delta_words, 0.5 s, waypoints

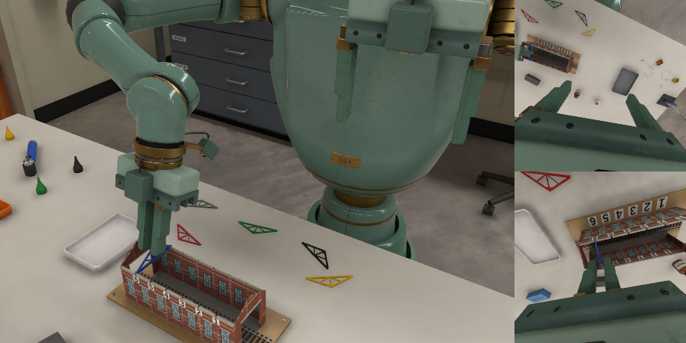R -150 454 548, -14 96 -23, 84 -1 -55, 14. L 138 205 435, 0 100 0, 90 0 -43, 100. Camera 550, 0 52 85, 100 0 0

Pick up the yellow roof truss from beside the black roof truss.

R right 45 up 87 away 9 tipaway 3 ccw 9 tipright 11 open 36 L left 15 down 157 away 84 ccw 16
